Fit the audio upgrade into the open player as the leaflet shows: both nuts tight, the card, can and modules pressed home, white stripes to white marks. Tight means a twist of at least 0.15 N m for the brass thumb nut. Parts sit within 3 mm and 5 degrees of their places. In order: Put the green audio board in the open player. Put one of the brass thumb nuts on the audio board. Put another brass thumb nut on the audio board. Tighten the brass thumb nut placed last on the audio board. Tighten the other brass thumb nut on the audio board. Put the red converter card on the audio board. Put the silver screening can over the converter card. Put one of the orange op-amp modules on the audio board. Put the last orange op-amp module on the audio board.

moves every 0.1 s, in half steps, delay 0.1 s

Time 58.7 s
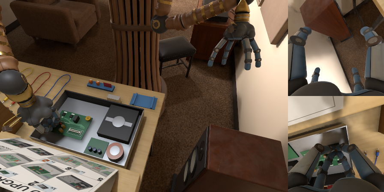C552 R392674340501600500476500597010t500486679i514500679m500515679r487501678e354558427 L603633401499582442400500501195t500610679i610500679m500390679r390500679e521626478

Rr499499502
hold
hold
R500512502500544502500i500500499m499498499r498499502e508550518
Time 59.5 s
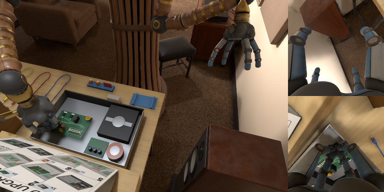C552 R392674340501600500545499589010t500485679i516499679m501515679r489501678e359580436 L603633401499582442400500501195t500610679i610500679m500390679r390500679e521626478

R499512504500606502500i497501500m498497499r494497504e546570524
R499512504499604504500i497501499m499498499r493497504
R501512504502604502500i496502499m500499500r492497504
R501512504502604502500
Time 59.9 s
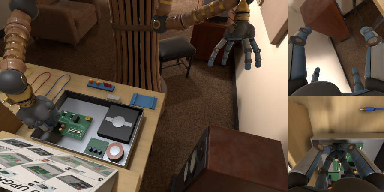C552 R392674340501600500595499531009t500485679i516499680m500514679r489500678e366591441 L603633401499582442400500501195t500610679i610500679m500390679r390500679e521626478

R499512504502604502500i496502498r491498504
R501512504500604500500i496503498
R502512502500604500500r490497504e526520501
R502512502502602500500i496503498m500500499r490498504e527516499
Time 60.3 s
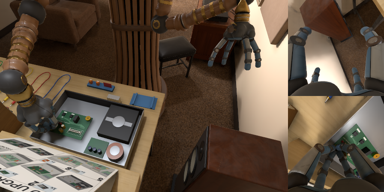C552 R392674340501600499590499456009t500485679i515499680m500514679r488499678e371596443 L603633401499582442400500501195t500610679i610500679m500390679r390500679e521626478

R502512502502602500500e529518500
R502512502502604500500i496504498r490499505e531518500
R499510504502604500500i496504498r489499505e531518500
R501510504500604500500e530518502
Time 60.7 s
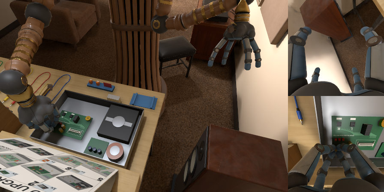C552 R392674340500600500534500406009t500485679i514501679m500514679r487499678e377600444 L603633401499582442400500501195t500610679i610500679m500390679r390500679e521626478

R501510504500604500500r489500506e531516500
R501510504500604500500i498500498e531516498
R501512504500604500500i500499500e529514498
R501512504500604498500i501498500
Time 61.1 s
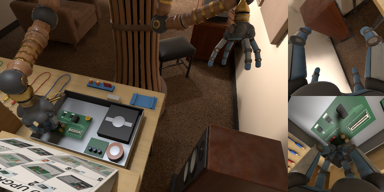C552 R392674340500600500458499409009t500485679i513502678m500514679r486499678e382603444 L603633401499582442400500501195t500610679i610500679m500390679r390500679e521626478

R501512504500604498500i501498501r490501506
R501512504500604500500
R501512504500604500500
R501514504500604500500e522510501
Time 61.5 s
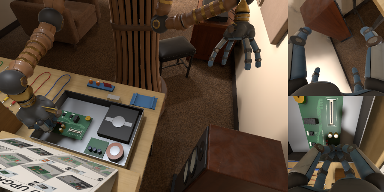C552 R392674340500600500406500465009t500485679i514500679m500514679r486500679e389606444 L603633401499582442400500501195t500610679i610500679m500390679r390500679e521626478

R501514504500604500500
R502514502498602500500
R502514502498602500500r489499505
R499514504498602502500
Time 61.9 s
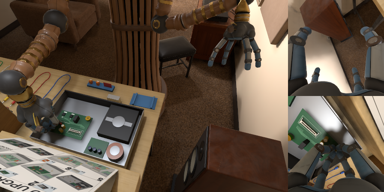C552 R392674340500600501405500531009t500485679i514500679m500514679r486502679e392607444 L603633401499582442400500501195t500610679i610500679m500390679r390500679e521626478

R499514504500574502500
R502514502500532500500r489497505
R502512502r489496505
R501512504498502502500
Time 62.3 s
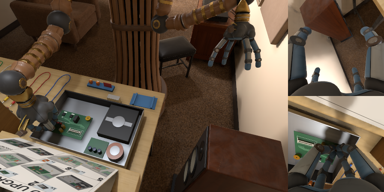C552 R392674340501600501426500567010t500485679i514500679m500515679r486503679e396608444 L603633401499582442400500501195t500610679i610500679m500390679r390500679e521626478

Rr489495505
Rr488495505
Rr488494505
R500502502
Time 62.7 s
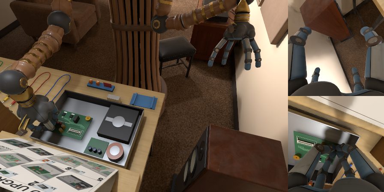C552 R392674340500600500426500567010t500485679i514500679m500515679r486502678e396609445 L603633401499582442400500501195t500610679i610500679m500390679r390500679e521626478

R502490502500500500500r488494506e492496498
R502488502500470500500r491496505
R500488502498428500500r506502498 L501498504
R499494504498404500500r510504496
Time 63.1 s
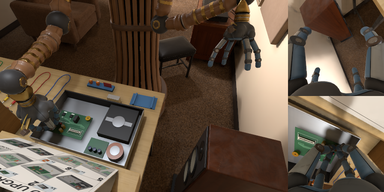C552 R392673340500600500411500546010t500485679i514500679m500515679r477497683e394608445 L603633401499582443400500501195t500610679i610500679m500390679r390500679e521626478

R500496502500396500500e473486494
R498498502500396500500r504501498
R498498502500396500500
R502498502500396498500r501500499
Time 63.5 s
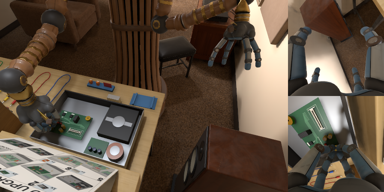C552 R392673341500600500405500469010t500485679i514500679m500515679r485500680e388607445 L603633401499582442400500501195t500610679i610500679m500390679r390500679e521626478

R502498502500398498500e471482492
R500498502500398500500
R500498502500396500500
R500498502500396500500
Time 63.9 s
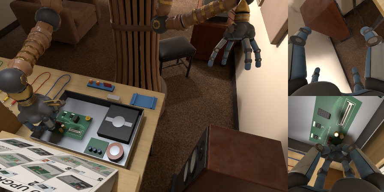C552 R392673340500600500447500415009t500486679i514500679m500515679r486500679e384605445 L603633401499582442400500501195t500610679i610500679m500390679r390500679e521626478

R500498502500398498500e471478492
R502498500500398498500
R500498502500396500500
R502498502500396500500e473476490
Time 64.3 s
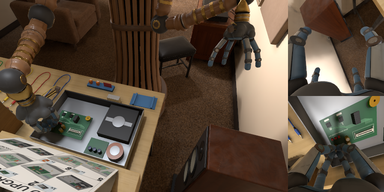C552 R392673340500600500532500405009t500486679i514500679m500515679r486500679e377600444 L603633401499582442400500501195t500610679i610500679m500390679r390500679e521626478

R500496502500398500500
R502496502500398500500
R502498502500396498500
R502498502500396498500e474470486
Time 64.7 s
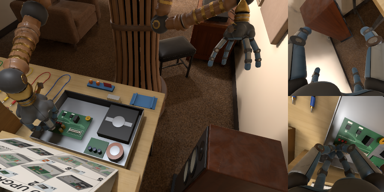C552 R392673340500600500590500456009t500486679i514500679m500515679r486500679e371596443 L603633401499582442400500501195t500610679i610500679m500390679r390500679e521626478

R499498504500398500500
R500496502500398500500
R502496502500400500500
R500498502500402500500
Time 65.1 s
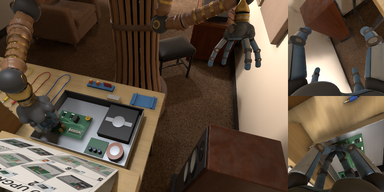C552 R392673340500600500595500532009t500486679i514500679m500514679r486500679e366590441 L603633401499582442400500501195t500610679i610500679m500390679r390500679e521626478

R500498502500402500500e482472486
R502498502500402498500
R502496502500402498500
R502500502498420498500
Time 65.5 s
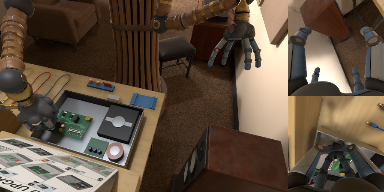C552 R392673341500600500547500588009t500486679i514500679m500514679r486500679e362585439 L603633401499582442400500501195t500610679i610500679m500390679r390500679e521626478

R500508502498460500500
R502514502500490500500
R502512500
R502512502
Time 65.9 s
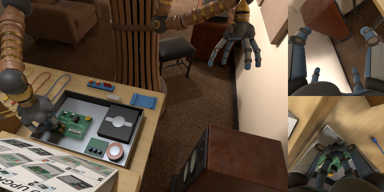C552 R392674340500600500531500595009t500486679i514500679m501514678r487500678e361584438 L603633401499582442400500501195t500610679i610500679m500390679r390500679e521626478

Rm499500501
hold
R500512502i499501499
Rm498501502r498502502
R500512502500520502500m498502502
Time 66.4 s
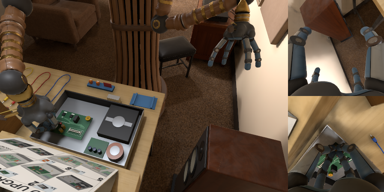C552 R392674341501600500531499595008t500486679i515500679m501513678r487499678e362584438 L603633401499582442400500501195t500610679i610500679m500390679r390500679e521626478

R500512502500560502500e512514500
R502514502500592500500e517522506
R502514502500604500500m497502501r497501501e523528509
R502514502500604502500e527528508
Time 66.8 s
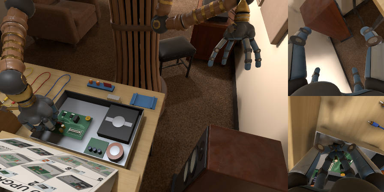C552 R392674340501600500578499562008t500486679i515500679m502513678r487500678e364588440 L603633401499582442400500501195t500610679i610500679m500390679r390500679e521626478

R502514502500604502500e527528508
R502512502500604502500m496503502r496502502e527526506
R502512502500604502500i498500499e528526504
R502512502502604502500m495504503r496502503
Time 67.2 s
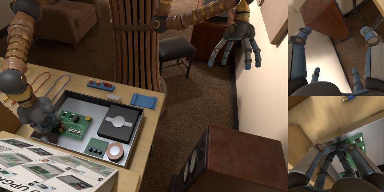C552 R392674340501600500599499490008t500486679i515500679m502513678r487499678e368593442 L603633401499582442400500501195t500610679i610500679m500390679r390500679e521626478

R502512502502604502500
R502512502500604500500m494505503r495503503
R502512502500604500500
R502512502502604500500m494506503e529516500
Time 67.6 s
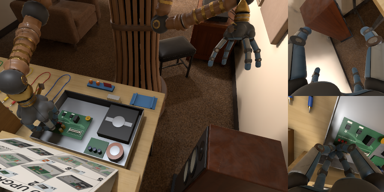C552 R392674340501600499564499423008t500486679i515499679m499513679r487500678e374598444 L603633401499582442400500501195t500610679i610500679m500390679r390500679e521626478

R501512504502604500500i497501499m497504502r494502503e527514499
R503512505502604500500m502498499r493501504e529516500
R503510505500604500500m504497498r500499500e531518500
R501510504500604500500r503498498e530516502
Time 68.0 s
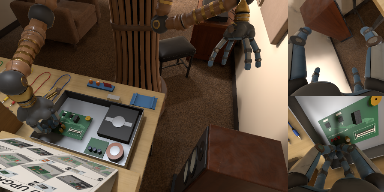C552 R392675340501600500492500400009t500487678i513500678m498516680r482502681e379602444 L603633401499582442400500501195t500610679i610500679m500390679r390500679e521626478

R502508502500604500500i499500500r504498498e531516500
R501508504500604500500t500498501r503498498e529516500
R503508505500604502500r503498499e529514500
R504508503500604502500i501500500
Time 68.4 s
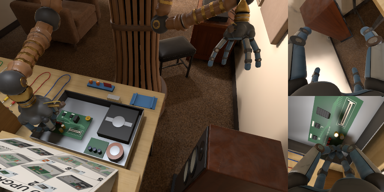C552 R392675340500600500425500434008t500487678i513500678m500514679r484501679e385605445 L603633401499582442400500501195t500610679i610500679m500390679r390500679e521626478

R504508503500602500500t500497501
R504508503500602500500r503497498
R504508503500604500500t500497502i501500501r504497498
R504508503500604502500e523508499
